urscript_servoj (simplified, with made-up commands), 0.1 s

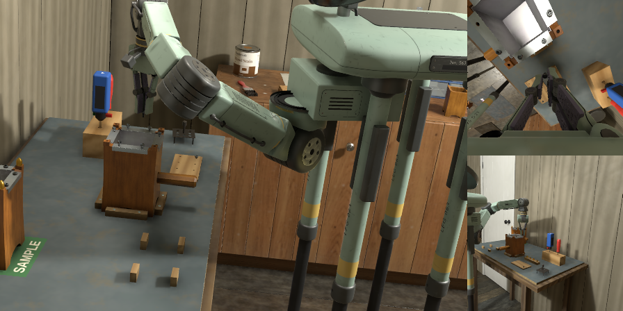R joints -34 117 65 113 55 99 -132, 542 -206 226, 0 -1 -100, 68 -73 1, 8. Torso joints 619. Base. Camera 743 1423 816, -24 -89 -39, -97 21 10
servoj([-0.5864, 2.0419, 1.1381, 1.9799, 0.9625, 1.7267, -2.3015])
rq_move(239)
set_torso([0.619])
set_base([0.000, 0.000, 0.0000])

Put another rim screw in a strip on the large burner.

servoj([-0.6664, 2.0391, 1.1374, 1.9450, 0.9709, 1.7536, -2.3495])
rq_move(255)
set_torso([0.618])
